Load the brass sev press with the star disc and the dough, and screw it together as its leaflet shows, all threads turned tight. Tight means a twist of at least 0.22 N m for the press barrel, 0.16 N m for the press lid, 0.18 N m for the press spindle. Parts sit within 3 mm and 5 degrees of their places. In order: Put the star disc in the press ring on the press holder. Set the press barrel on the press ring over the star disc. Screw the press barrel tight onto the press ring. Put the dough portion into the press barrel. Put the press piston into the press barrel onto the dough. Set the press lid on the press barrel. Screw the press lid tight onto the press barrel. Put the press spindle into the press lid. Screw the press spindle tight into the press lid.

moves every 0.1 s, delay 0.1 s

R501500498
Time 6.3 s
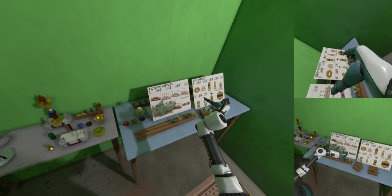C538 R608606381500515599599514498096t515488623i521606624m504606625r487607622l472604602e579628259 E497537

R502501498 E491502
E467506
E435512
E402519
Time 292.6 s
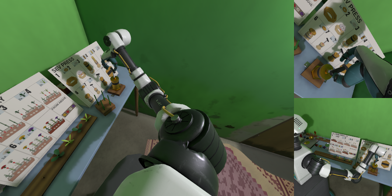C548 R448603404506598516401503516041t525520623i523576626m504576625r490540566l479539560e513594340 E444547

R506462512508523512500t491497501
R508463515509531517500t491498500
R508467515508531518500
R508470514506528518500t498499500
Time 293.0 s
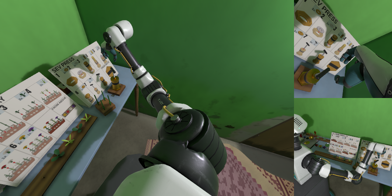C548 R449586408495596526412484545044t516518624i523576626m506577625r490540566l479539560e516594342 E444547

R507472513504525517500
R508476511502521514500
R508480510501518513500
R507488507501512509500
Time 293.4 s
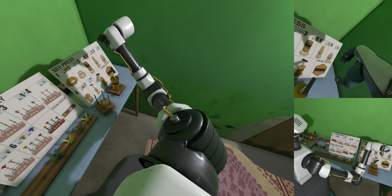C548 R451574414485593534437464569045t515517624i523576626m506577625r490540566l479539560e517595341 E444547

hold
R503501501500502501500
R502502500
hold
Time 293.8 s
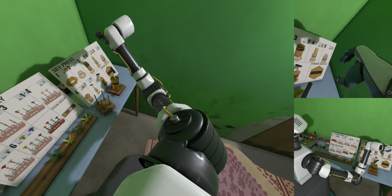C548 R451572415482592536445460574045t515517624i523576626m506577625r490540566l479539560e517595341 E444547

B500501502
B499506510
B498515523
B497525538
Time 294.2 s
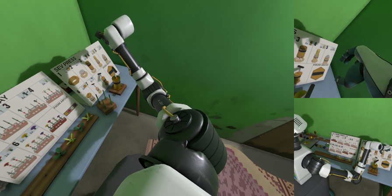C549 R451572415482592536445461574045t515517624i523576626m506577625r490540566l479539560e517595341 E444547

B495533550
B493540561
B492544567
R505501502500500500500 B492547573
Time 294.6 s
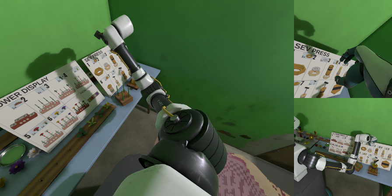C549 R451572414482592536445461574045t515517624i523576626m506577625r490540566l479539560e520595342 E444547

R504500500 B491546572
B491544569
B492542565
B494536557
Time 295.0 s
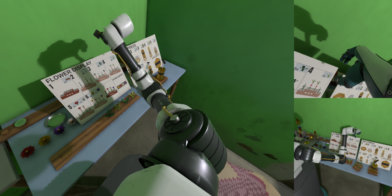C549 R451572411482592535445461574045t515517624i523576626m506577625r490540566l479539560e520594336 E444547

B495529547
R497503499 B495520533
B497510517
B501505508
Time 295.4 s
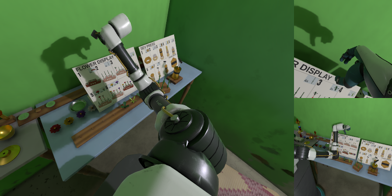C550 R449572410482592536445461574045t515517624i523576626m506577625r490540566l479539560e509595334 E444547

B507508514
B513516528
B517525543
B520532555
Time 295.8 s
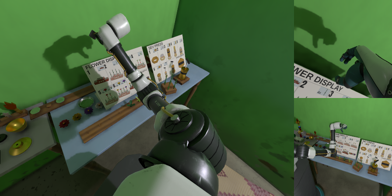C550 R447572408482592535446461574045t515517624i523576626m506577625r490540566l479539560e508595332 E444547

R497497494 B523538564
B524542570
B524542572
B524541571
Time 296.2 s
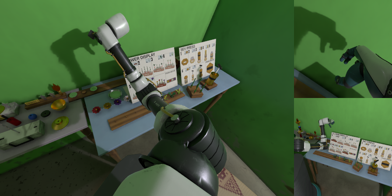C550 R446572408482592536445461574045t515517624i523576626m506577625r490540566l479539560e510595332 E444547

B522539566
B519534558
B516527547
B512520534
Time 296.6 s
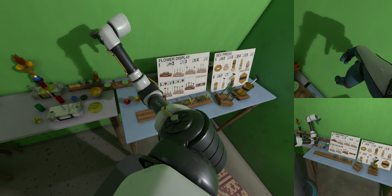C550 R448572409483592536445461574045t515517624i523576626m506577625r490540566l479539560e512595333 E444547

B507511519
hold
hold
hold
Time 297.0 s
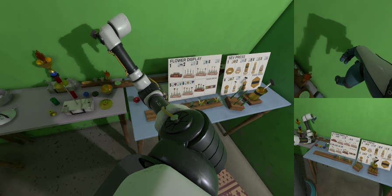C550 R449572409482592536445461574045t515517624i523576626m506577625r490540566l479539560e509595333 E444547

hold
hold
hold
hold
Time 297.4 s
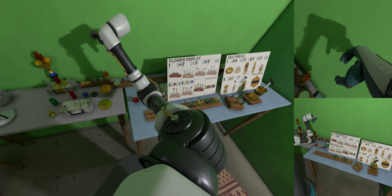C550 R447572409482592536445461574045t515517624i523576626m506577625r490540566l479539560e507595332 E444547

hold
R505513501499507502500
R507528503497514505500
R509544506495520506500
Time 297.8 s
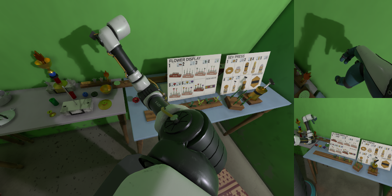C550 R449575409483592536451461578045t515517624i523576626m506577625r490540566l479539560e507596332 E444547

R511550508495523507500
R514556508494526507500
R515558507493527507500
R515557507491527506500
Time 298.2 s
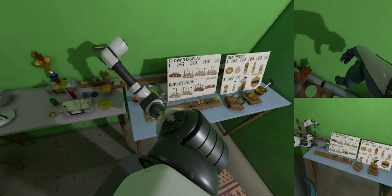C550 R454596413485593533483464592045t515517624i523576626m506577625r490540566l479539560e510605326 E444547

R515557506490527504500
R515555505487527502500
R515553504485526500500
R514548504484524498500
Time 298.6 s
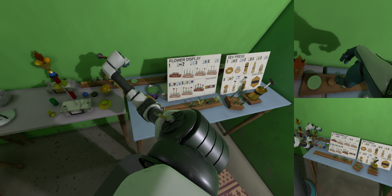C550 R460619416490597522521480596045t515517624i523576626m506577625r490540566l479539560e507610321 E444547

R513543502485522496500
R512532500488517496500
R510524498490513496500
R507514497494508498500
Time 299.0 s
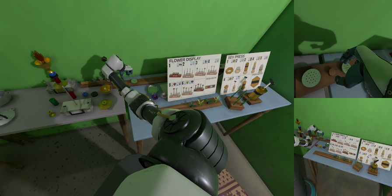C550 R465635417498600504546497589045t515517624i523576626m506577625r490540566l479539560e498605322 E444547

R504506497497504499500
R502502497
hold
hold
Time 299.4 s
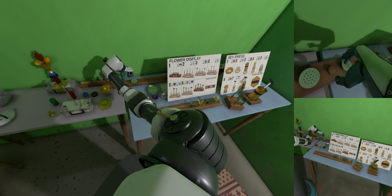C550 R466639417499600500551500586045t515517624i523576626m506577625r490540566l479539560e495603323 E444547

hold
hold
hold
R500498496
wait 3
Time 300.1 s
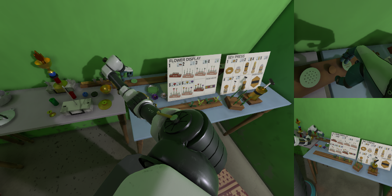C550 R466638416499600500551500586045t515517624i523576626m506577625r490540566l479539560e495603323 E444547

R499507499t500501500i500498499
R496515500500501499500t500509499i500495499m500496499r500500499l500500499
R496519500t500503500i500498500m500497500l501500500
R497518499t500510499i500495500m500495499r500500499l500500499
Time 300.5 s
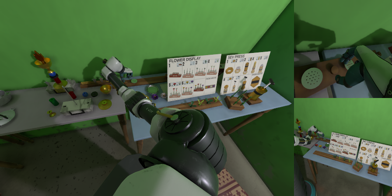C550 R465642417500600500552500586038t515521624i523573625m506575625r490540566l479539559e493602323 E444547

R500515498t500498500i500501500m500501500r500500501l500500501
R502511496t500497501m500500501
R503506496m500501501
hold
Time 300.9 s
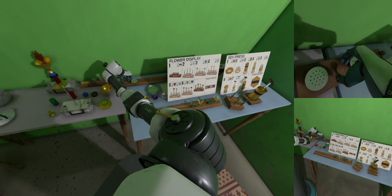C550 R464648418500600500552500586038t515521624i523573625m506574625r490540567l479539560e491601322 E444547

Rr500500499l500500499
R502499496
hold
R502499496
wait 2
Rt500506500i500496501m500495500
hold
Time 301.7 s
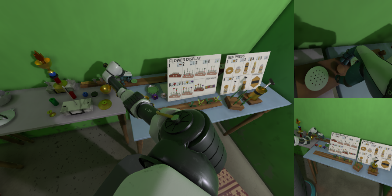C550 R464649418500600500552500586039t515520625i523574625m506573625r490540566l478539559e491601322 E444547

Rt500506500i500495500m500495500
Rt500506500i500493500m500495500
Rt500505500i500493500m500495500
Rt500500499i500494500m500495500
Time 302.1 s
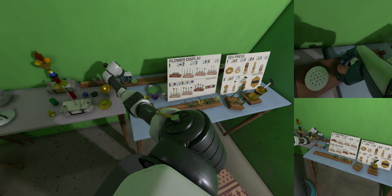C550 R464649418500600500552500586027t515526625i523568626m506567625r490540566l478539559e491601322 E444547

Ri500495499m500495500
Rt500505499i500496499m500499499
Rt501515497i499494498m500497498r500500498l501501499
Rt502522494i499491497m500494497r500500497l501501497
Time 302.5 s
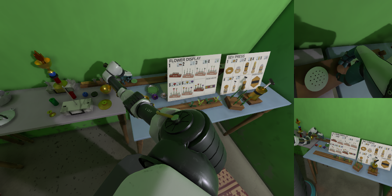C550 R464649418500600500552500586023t515525624i524563626m506563626r490540566l478539559e491601322 E444547

R503498497t502523493i498489497m500492497r500500497
R505498498i498489496r500500497l501500498
R509497498r500500497l500500498
R513497499i498488496r500500497l500500498
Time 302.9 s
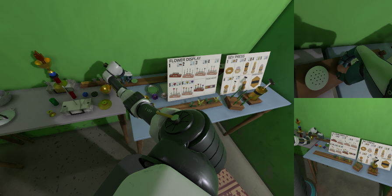C550 R464649418500600500552500586020t515529624i524564626m506563625r490540562l479540556e491601323 E444547

R518497501r500500497l500500498
R524498502r500501497l500501498
R528498503
R531498504r500501498l500501498
